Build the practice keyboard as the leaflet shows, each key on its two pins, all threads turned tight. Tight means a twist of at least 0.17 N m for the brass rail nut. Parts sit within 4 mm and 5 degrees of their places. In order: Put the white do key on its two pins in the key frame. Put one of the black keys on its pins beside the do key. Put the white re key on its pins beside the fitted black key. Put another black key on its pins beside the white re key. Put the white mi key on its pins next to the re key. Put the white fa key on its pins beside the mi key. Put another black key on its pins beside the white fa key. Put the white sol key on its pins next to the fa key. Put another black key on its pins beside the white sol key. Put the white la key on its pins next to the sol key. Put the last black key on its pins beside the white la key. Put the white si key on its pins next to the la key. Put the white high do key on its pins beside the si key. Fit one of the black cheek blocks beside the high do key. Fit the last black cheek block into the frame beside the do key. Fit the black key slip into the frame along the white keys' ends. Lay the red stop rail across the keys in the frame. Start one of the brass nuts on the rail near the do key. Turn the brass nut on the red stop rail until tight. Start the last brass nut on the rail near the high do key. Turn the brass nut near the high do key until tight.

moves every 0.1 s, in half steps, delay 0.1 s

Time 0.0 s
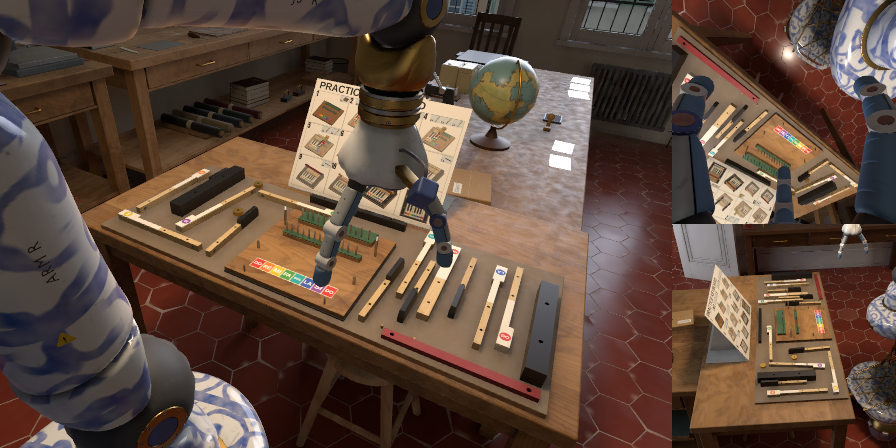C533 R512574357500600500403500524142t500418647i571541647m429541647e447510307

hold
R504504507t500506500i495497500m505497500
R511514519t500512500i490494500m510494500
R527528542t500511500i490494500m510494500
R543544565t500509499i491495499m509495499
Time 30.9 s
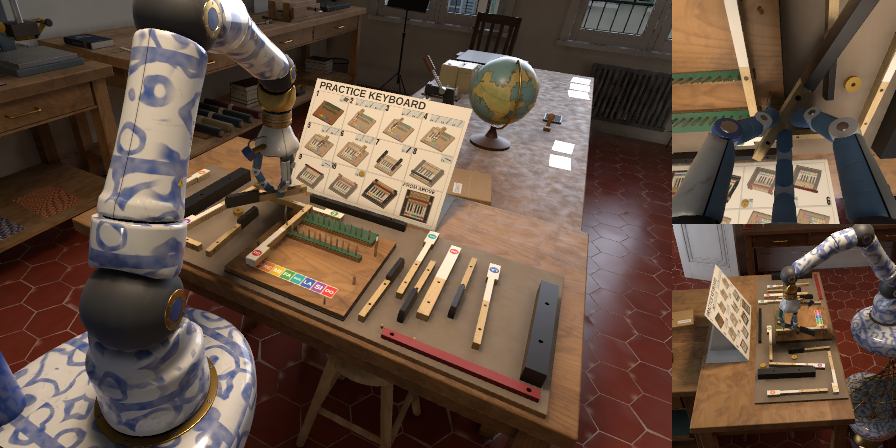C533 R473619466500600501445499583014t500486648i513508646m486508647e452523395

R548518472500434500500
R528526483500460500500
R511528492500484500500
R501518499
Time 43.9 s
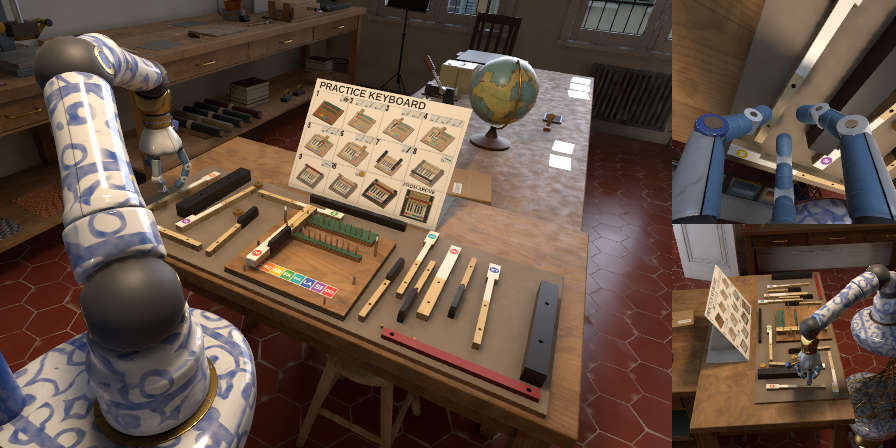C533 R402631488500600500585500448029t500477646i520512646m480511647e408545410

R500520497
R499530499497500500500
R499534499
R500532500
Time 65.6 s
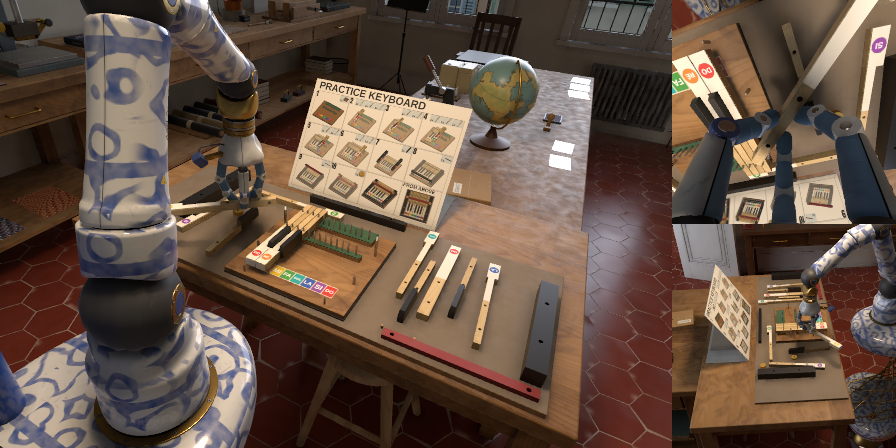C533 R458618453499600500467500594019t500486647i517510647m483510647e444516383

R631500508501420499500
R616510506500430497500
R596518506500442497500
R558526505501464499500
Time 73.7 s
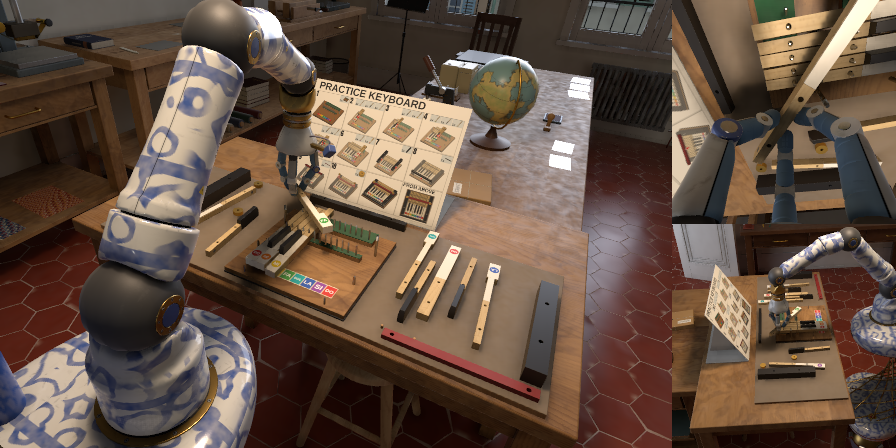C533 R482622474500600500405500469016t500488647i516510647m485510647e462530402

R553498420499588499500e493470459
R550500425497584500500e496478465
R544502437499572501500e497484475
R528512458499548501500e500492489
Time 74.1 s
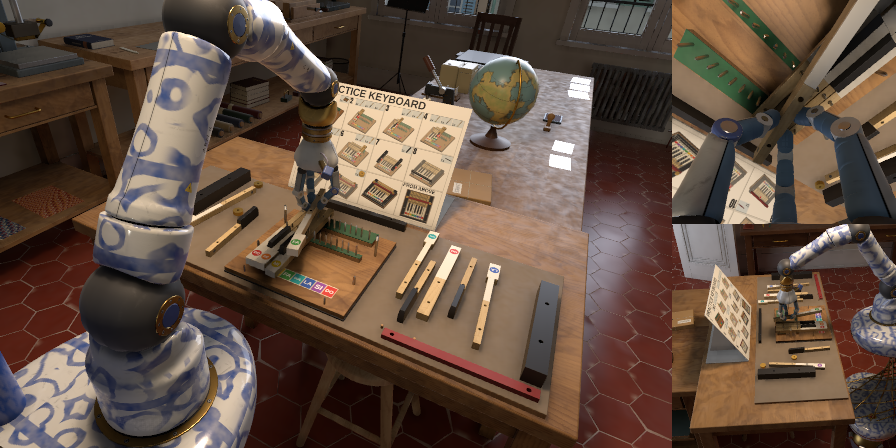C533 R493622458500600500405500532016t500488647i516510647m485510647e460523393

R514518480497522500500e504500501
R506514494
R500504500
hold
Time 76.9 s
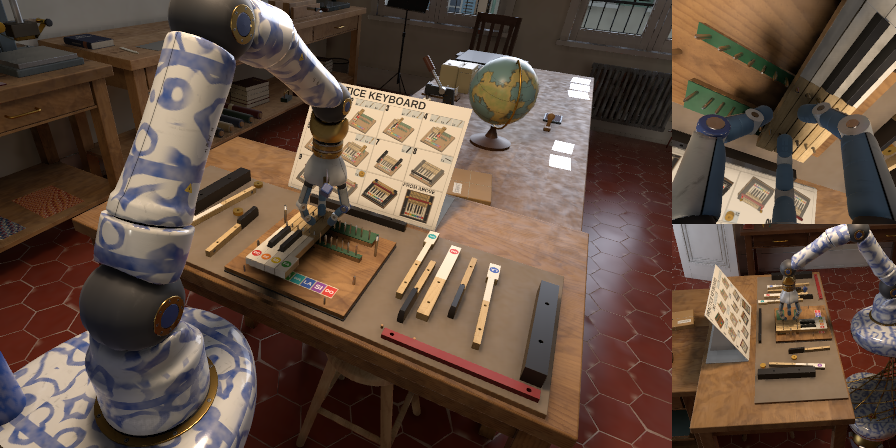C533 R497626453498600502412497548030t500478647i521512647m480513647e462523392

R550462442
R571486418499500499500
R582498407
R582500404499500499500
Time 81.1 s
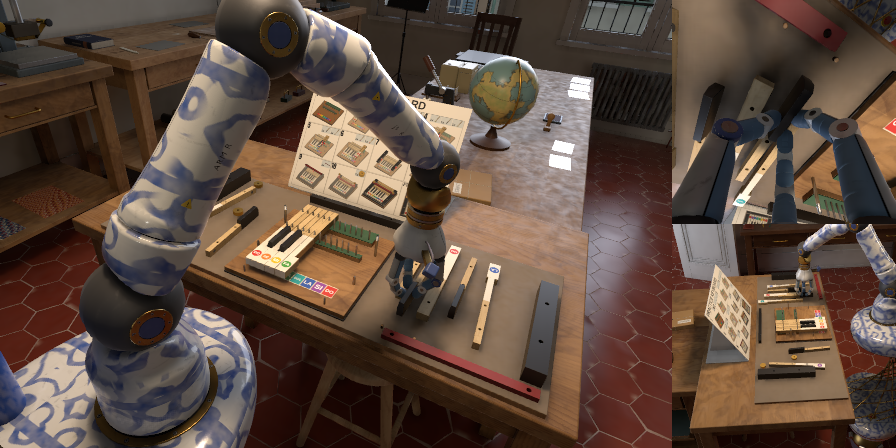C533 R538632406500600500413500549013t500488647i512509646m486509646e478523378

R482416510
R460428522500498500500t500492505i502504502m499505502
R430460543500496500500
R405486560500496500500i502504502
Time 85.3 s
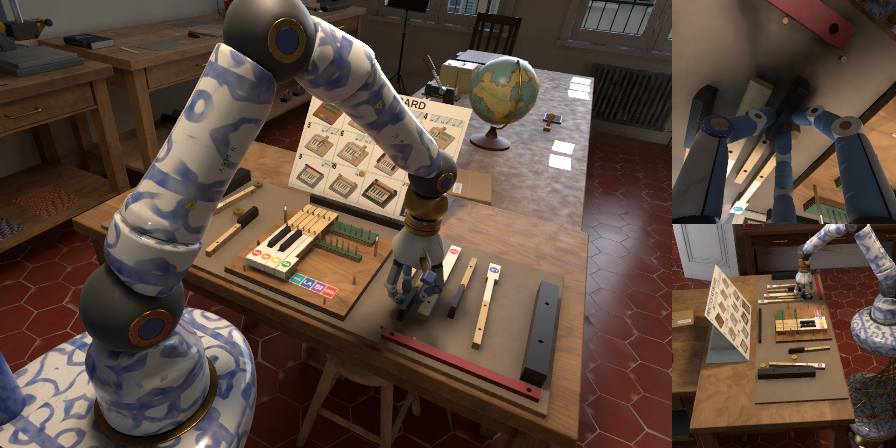C533 R538638406500600500413500549021t500482647i516509647m484509646e480524379

Rt500509500i499499500m502500501
hold
Rm503500501
Rt500510498m503499500
Rt500512496i498497499m503497499
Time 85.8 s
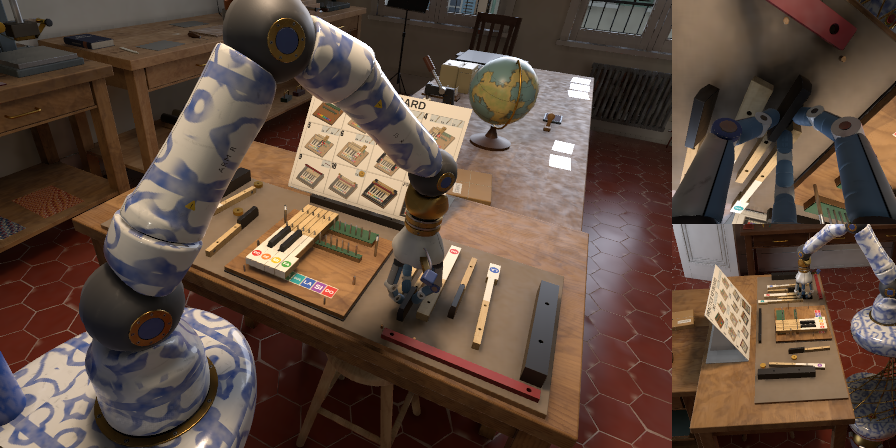C533 R538637406501600500413500549017t500487648i516510647m485510647e480524379

Rt500515495i497496499m502495498
Rt500515493i497493498m501493497
Rt500515492i497490497m500491496
Rt500514490i497487496m499489496
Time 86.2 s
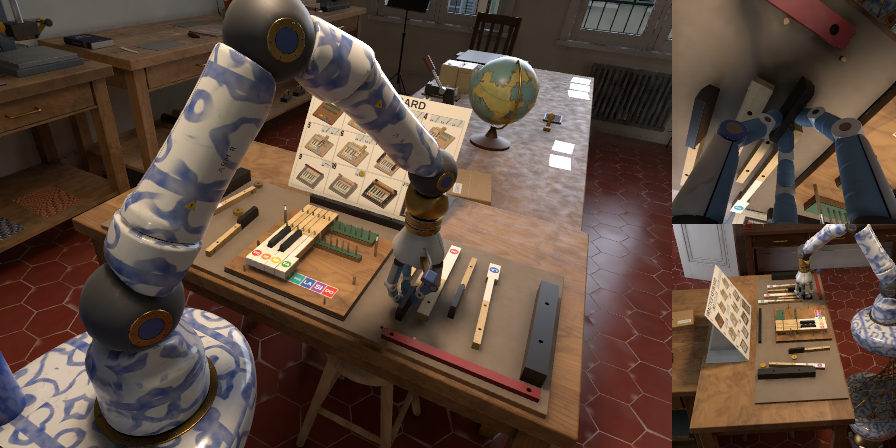C533 R538637406501600500413500549016t500490648i515512647m485511648e480524379

hold
hold
hold
hold
R500484500
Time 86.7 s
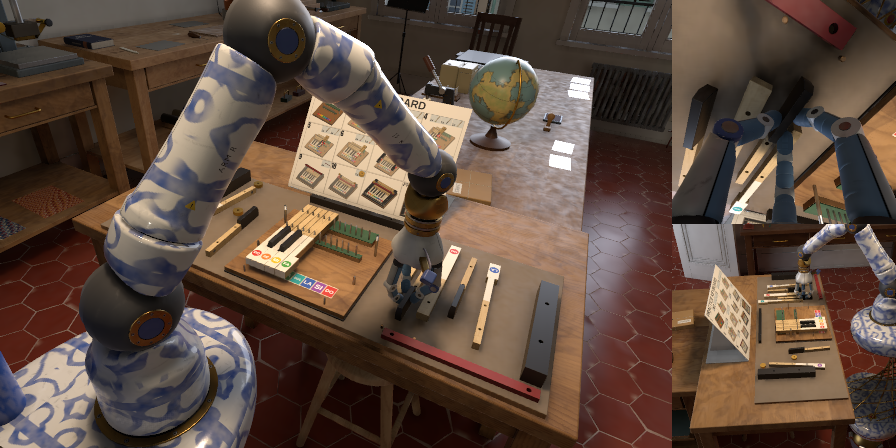C533 R538638406500600500413500549016t500489647i515510647m485510646e480524379

R500466500
R500438500
R499418501
R482416510
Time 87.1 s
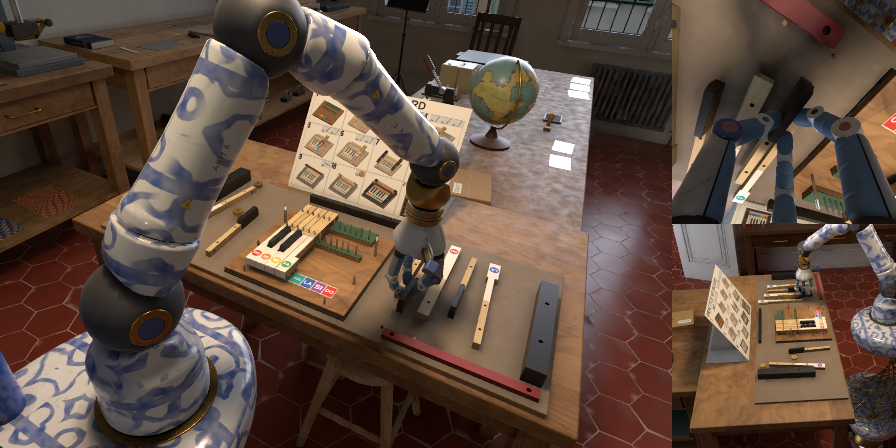C533 R538630406501600500413500549016t500489647i515510647m485510646e477522377

R459430524
R430460543500498503500
R406486559501498504500
R395498567501498504500
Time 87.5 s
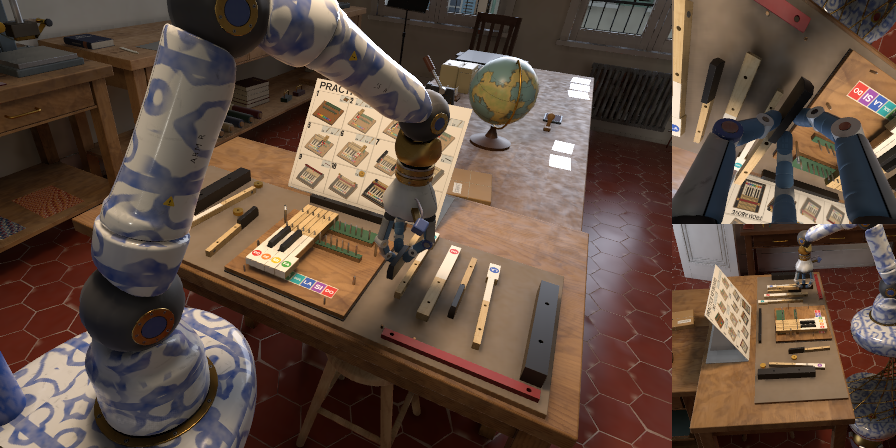C533 R530616411500600501413500548016t500489647i515510647m485510646e468517373

R394500566501498504500
R392500565501498504500
R395502565501498504500
R408510558501498504500
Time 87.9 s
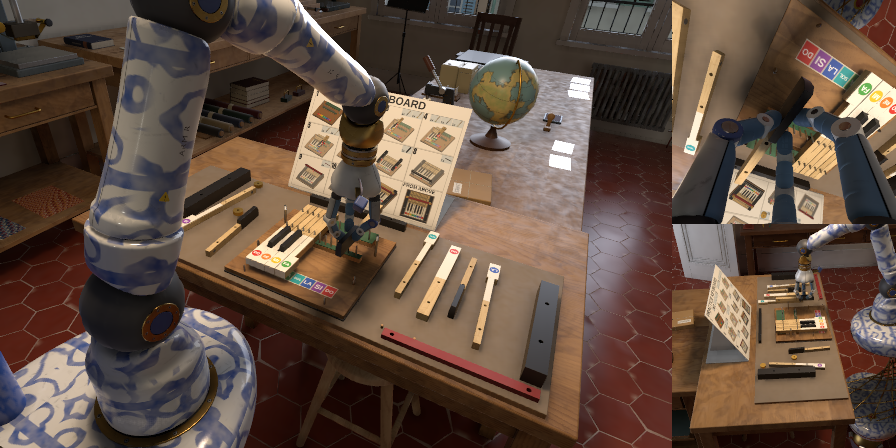C533 R507616426498600501412498547016t500489647i515510647m485510646e460514372

R429520545
R459526527503498503500
R482526510
R496516501501500501500
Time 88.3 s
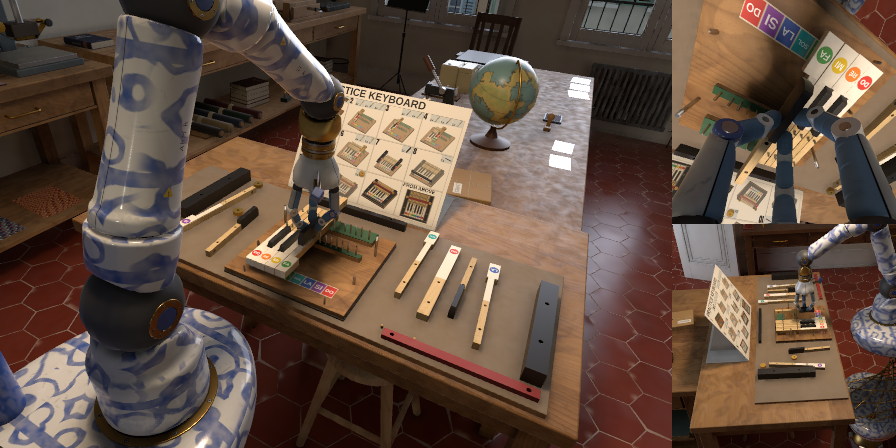C533 R491620436497600502411496546016t500489647i515510647m485510646e457515375

R500506500
hold
hold
R501506499
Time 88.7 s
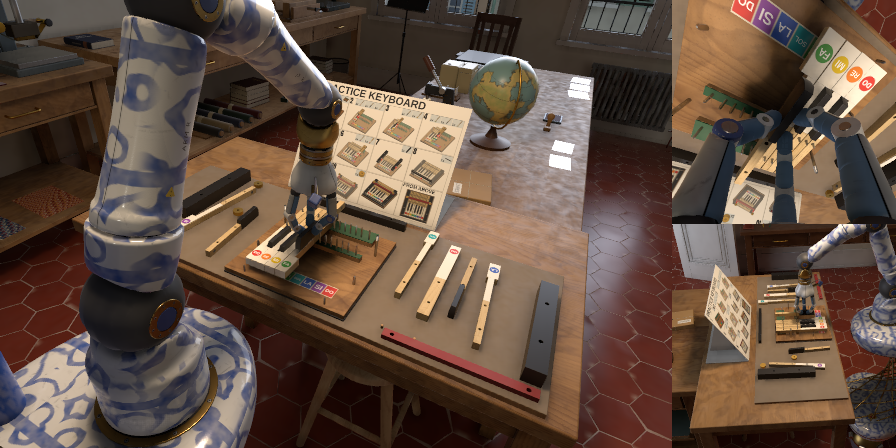C533 R491622436496600502411495546016t500489647i515510647m485510646e457515376

R503512500500498500500
R503512500
R500510500
R500510500
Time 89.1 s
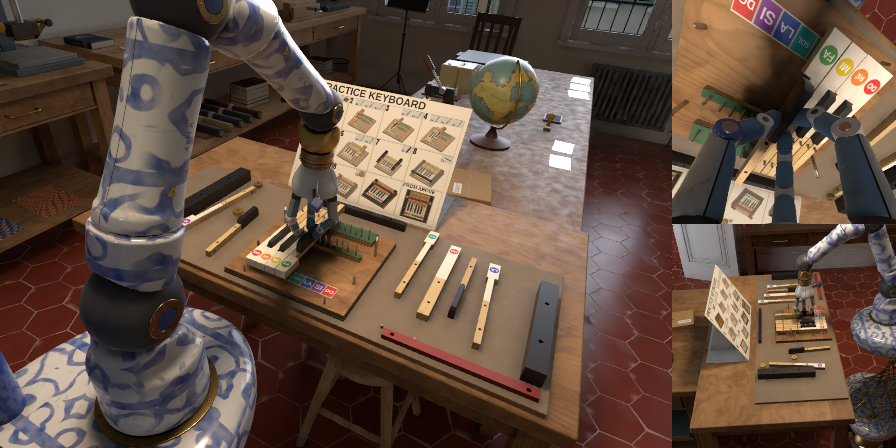C533 R491624436496600502411495545016t500489647i515510647m485510646e458515377

R500510500
R500510500
R500508500
R500506500
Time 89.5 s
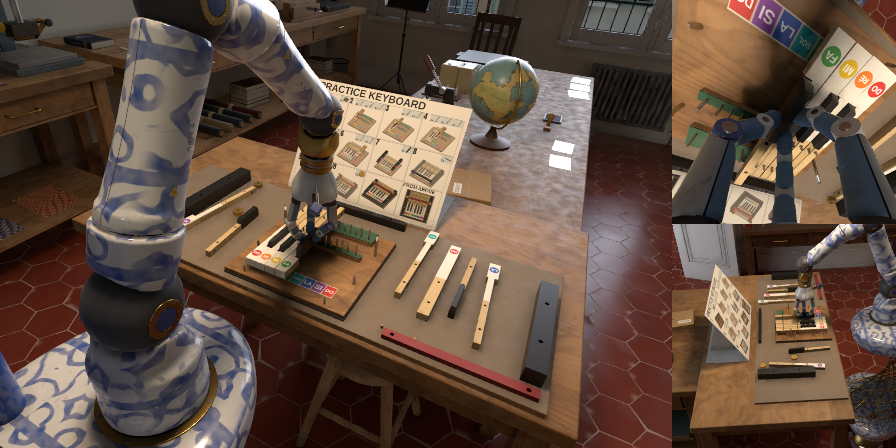C533 R491627436496600502411495545016t500489647i515510647m485510646e459516378

hold
hold
hold
R500506500499500499500
R500514500
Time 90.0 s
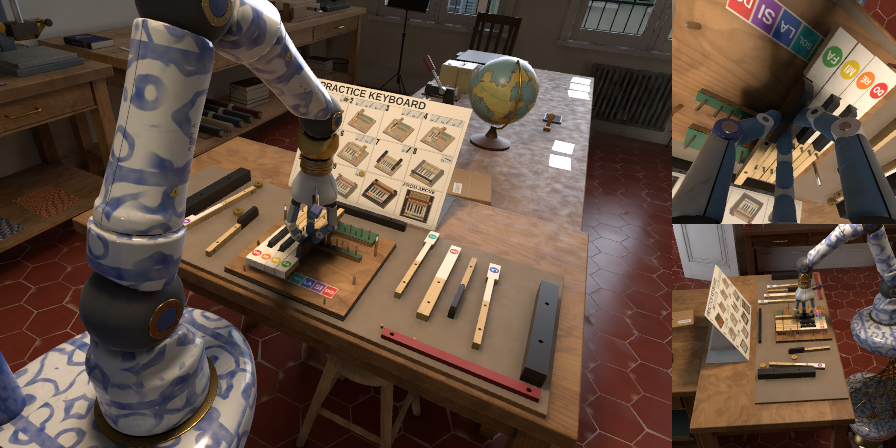C533 R491627436496600502411495545016t500489647i515510647m485510646e459516379

R500516500
R500514500
hold
R500502500
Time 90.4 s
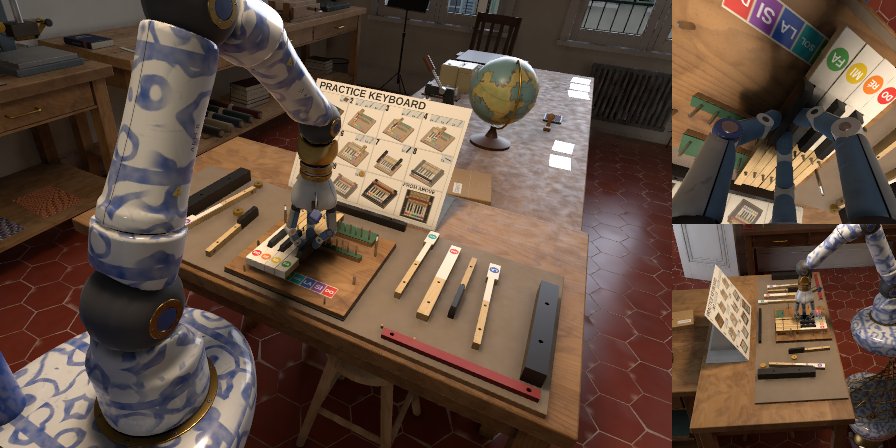C533 R491631436496600501411496545016t500489647i515510647m485510646e460517381

hold
hold
R500500500t500501500i500499500m500499501
R500502500m500499500
R500500500t500500499i501500500m499500500
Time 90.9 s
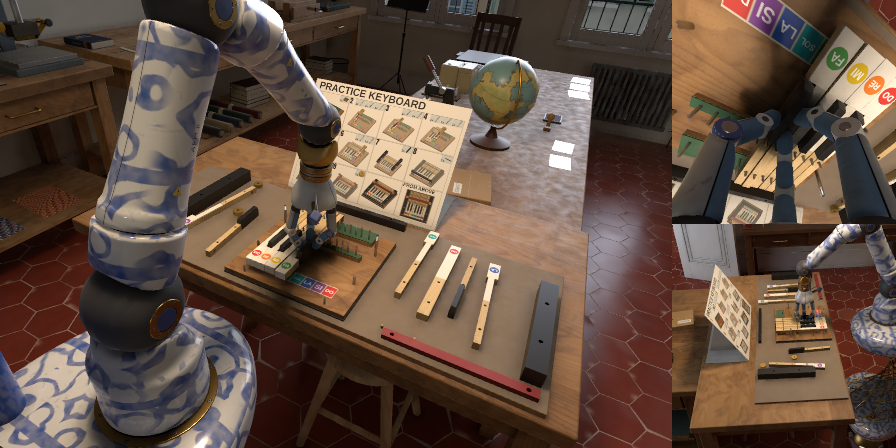C533 R491631436497600502411496545017t500488647i515511647m485510646e460517381

Rt500500499i501500500m498500500
R500498500t500499499i502501500m497501500
R500494500t500499500i503501500m497501500
R500482500t500494500i506503500m494503500
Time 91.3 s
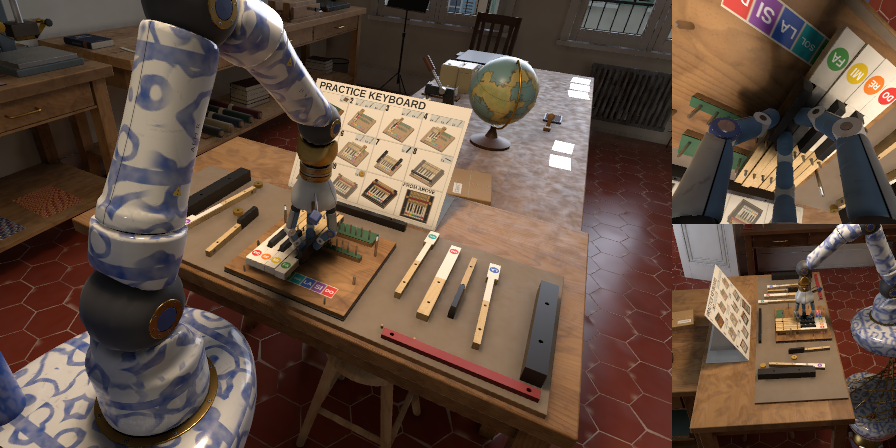C533 R491631436497600502411496545020t500486647i516511647m483511646e460517381

R504468499t500491500i505502500m494503501
R521452496t500493500i502500500m497501501
R544446490499500499500i499498500
R582462483499502499500i499498500m502498500
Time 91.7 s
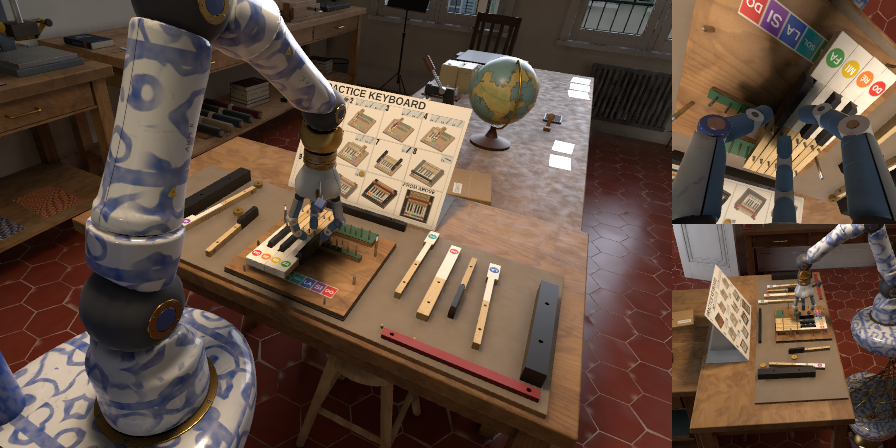C533 R494623435497600502411496545032t500478647i521513647m478513647e459516378

R613486478499502499500e534514517
R626500477499502499500
R627502475499502496500m501499500
R629502474
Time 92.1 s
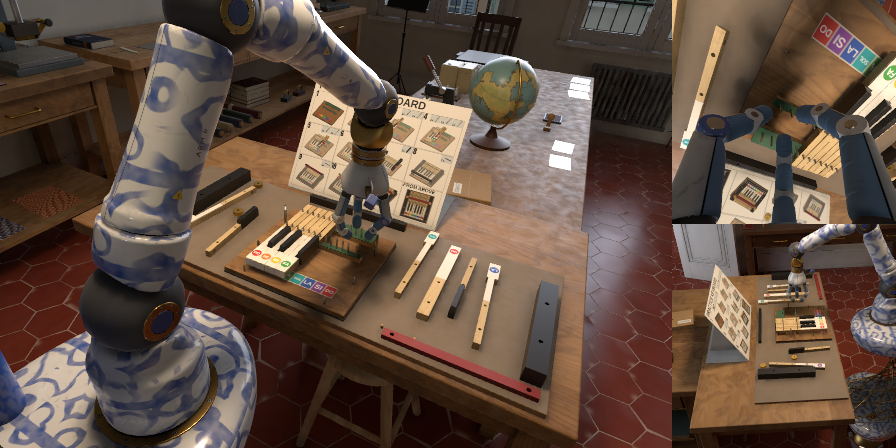C533 R518619431498600501412498547030t500478647i520511647m480512647e465518380

R622506475
R588530483500500497500
R551552489
R521554496
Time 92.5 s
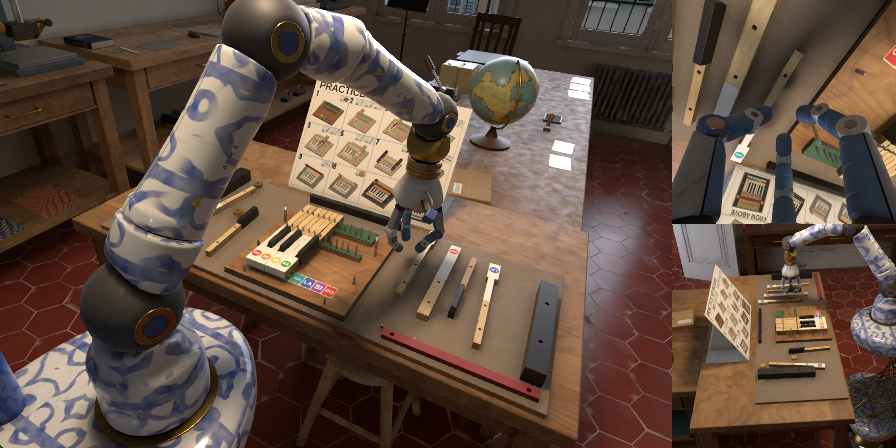C533 R540624426498600500412499547029t500478647i520511647m480511647e478525384

R507542499500502497500
R499524501
hold
hold
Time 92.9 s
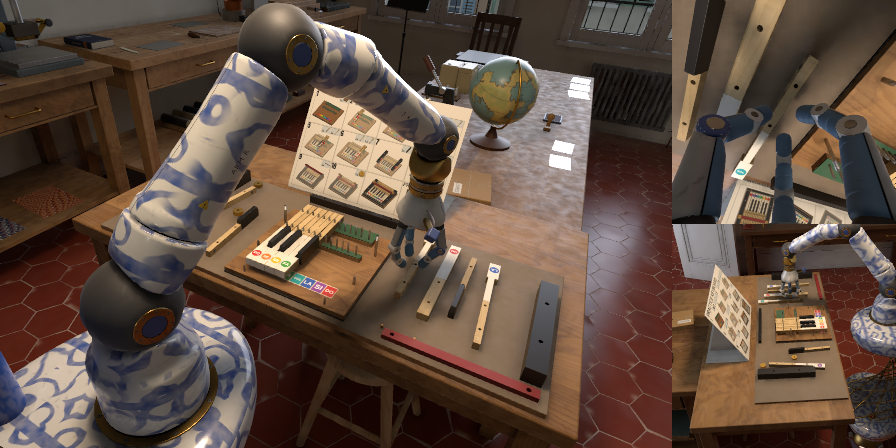C533 R541631426500600500412500547029t500478647i520511647m480511647e482529386

hold
R500510500
R500520500
R499530501500502500500
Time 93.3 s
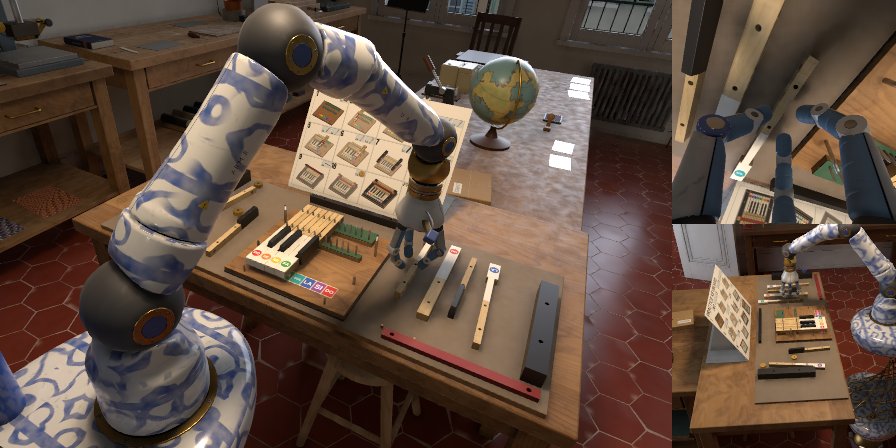C533 R541633426500600500412500547029t500478647i520511647m480511647e482529386

R497532500
R499530501
R500522500
R500512500
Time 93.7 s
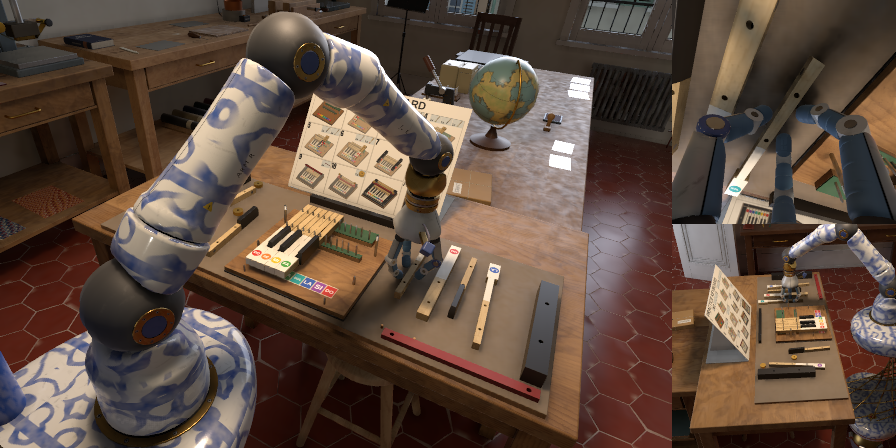C533 R541639426500600500412500548029t500478647i520511647m480511647e484531388

hold
hold
hold
Rt500512500i495497500m505498500
hold
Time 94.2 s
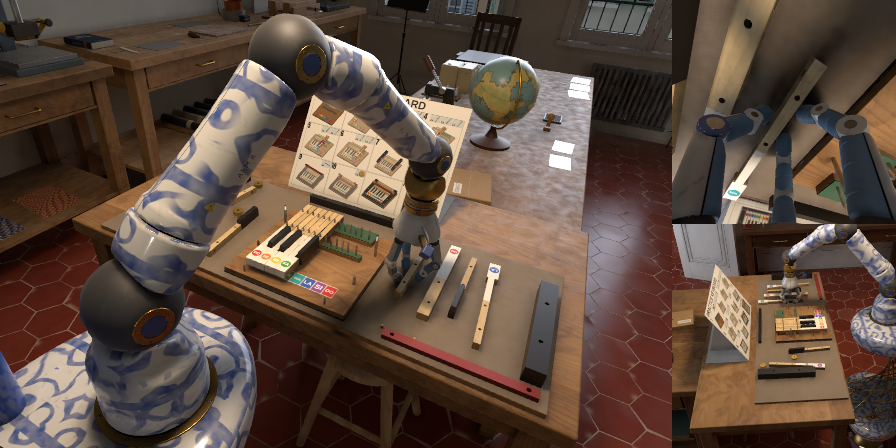C533 R541640426500600500412500548029t500478647i520511647m480511647e485532388

Rm504498500
Rt500510498m503498500
Rt500514495i496496498m503496499
Rt500517493i495494497m504494498
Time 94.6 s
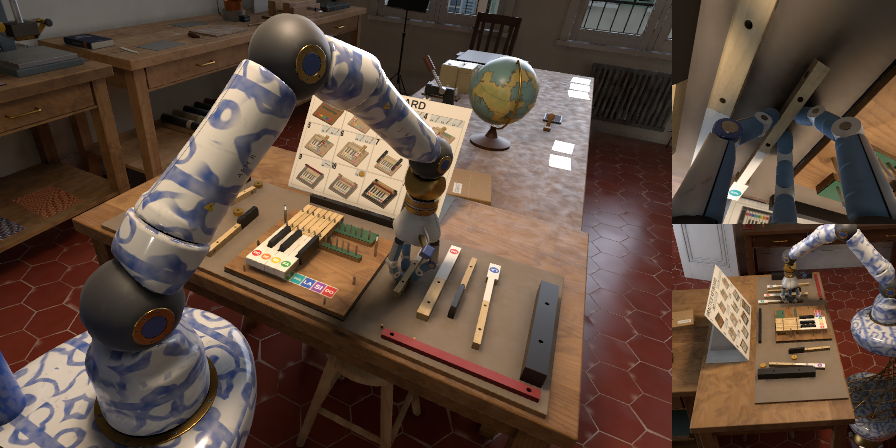C533 R541640426500600500412500548019t500487649i516511648m484511648e485532388

Rt500518491i494491496m505491497
Rt500518489i494487495m506488495
Rt500518488i494484494m506485494
hold
hold
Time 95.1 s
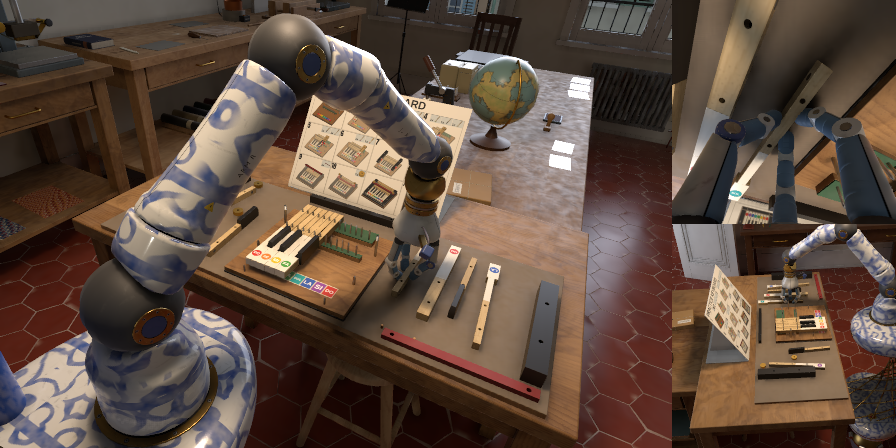C533 R541640426500600500412500548017t500489647i515512647m485511647e485532388

hold
R500482500
R500462500
R500434500
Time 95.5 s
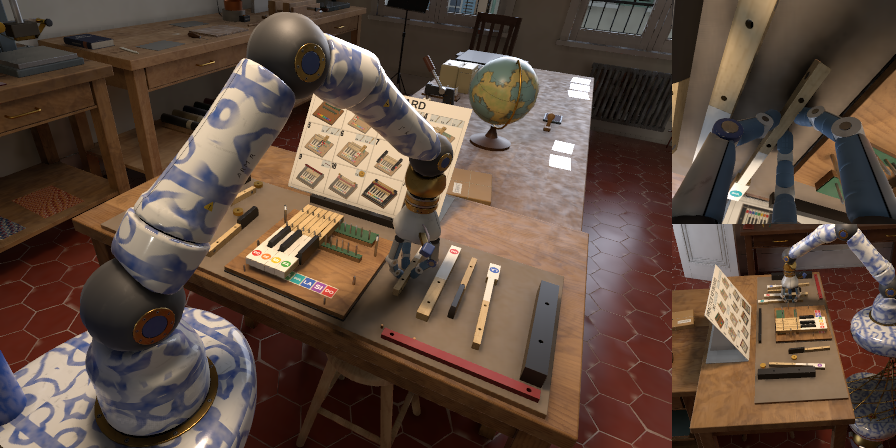C533 R541638426500600500412500548017t500488647i516511647m485511647e484531388

R500414500500504500500
R493418504500520500500
R482434510500540500500
R473464518500562500500
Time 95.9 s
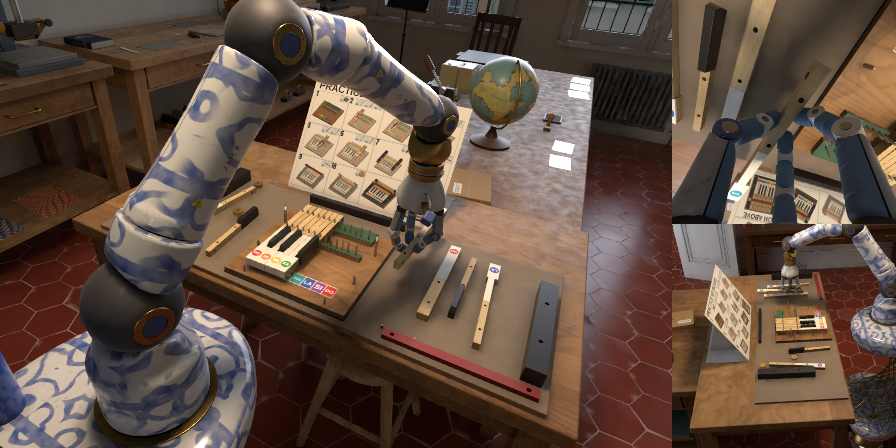C533 R540621426500600500418500557017t500488647i516510647m485511647e479526384

R466488522499580501500
R463498525499590501500e467498524
R462500524500590500500
R460500522500590500500
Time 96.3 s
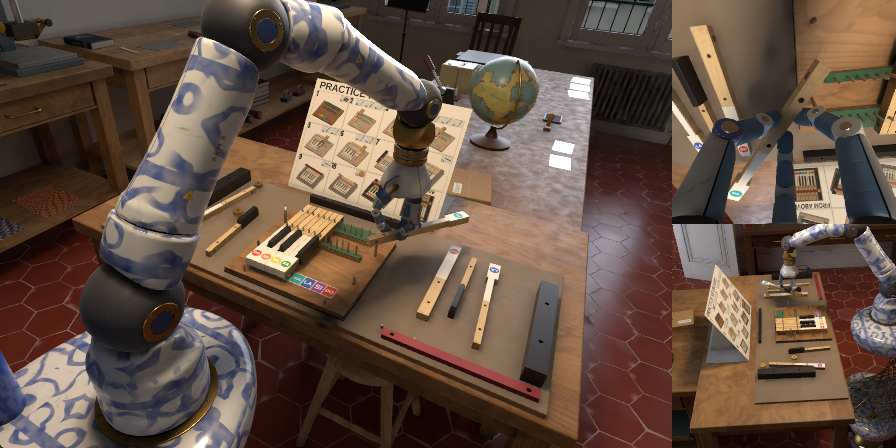C533 R533618431500600500463500593017t500488647i516510647m485511647e472524387

R462500524499592501500
R463500525499592501500
R462500524500590500500
R460500522500590500500
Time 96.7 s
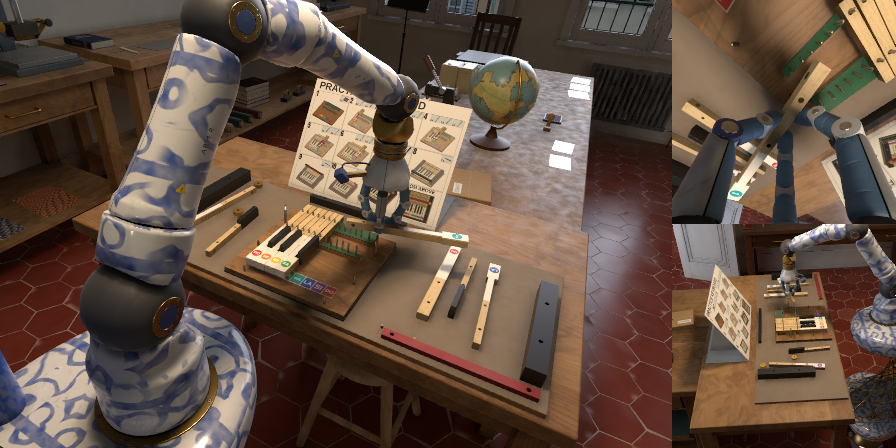C533 R524618436500600500530500595017t500488647i516510647m485511647e466523390

R463500522500590500500
R463500525499590501500
R462500524499590501500e465504521
R462500524500590500500e462504521
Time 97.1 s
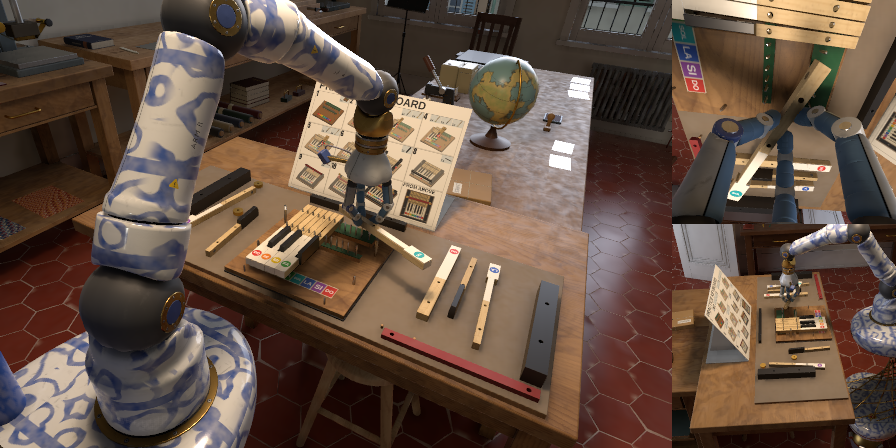C533 R516618442500600499583500556017t500488647i516510647m485511647e460523393

R462500524500592500500
R462500524500592500500
R463500522500590500500
R467508521500580500500
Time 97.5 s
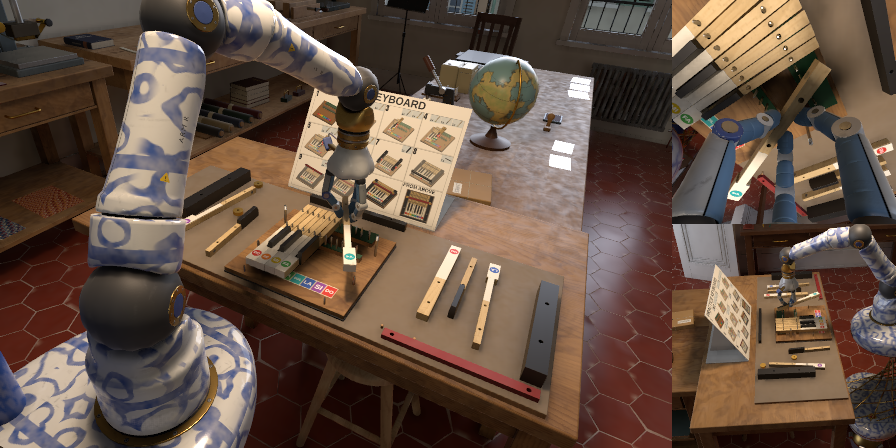C533 R508619447500600500600500492017t500488647i516510647m485511647e452525398

R474518517500564500500
R484528510500540500500
R493528504500516500500
R499518499
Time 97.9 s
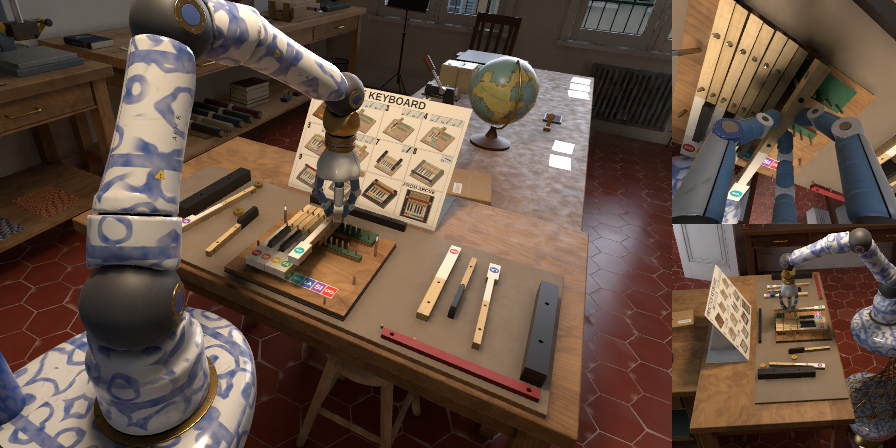C533 R503623450500600500589500454017t500488647i516510647m485511647e447527401

R500506500
hold
hold
R499504501499500499500
R499510501
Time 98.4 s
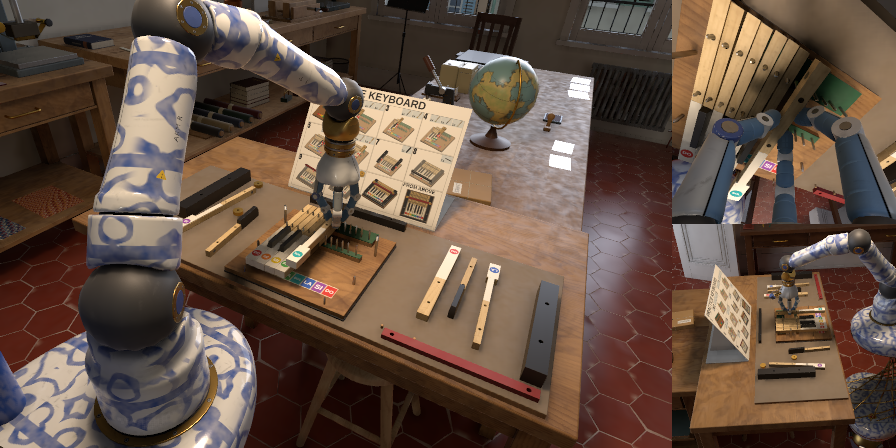C533 R503624450500600500588500453017t500488647i516510647m485511647e447527402

R499512501
R500510500
R500510500
R500512500
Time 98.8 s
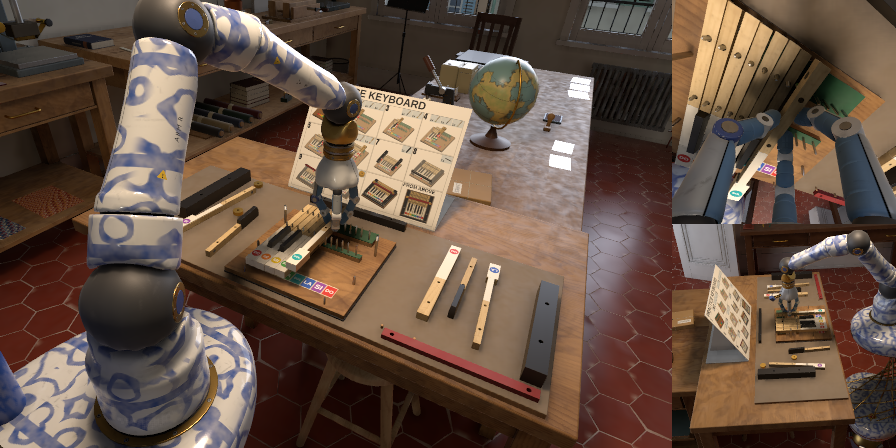C533 R503627450500600499588499453017t500488647i516510647m485511647e447528403

R501514499
R501514499
R500510500
hold
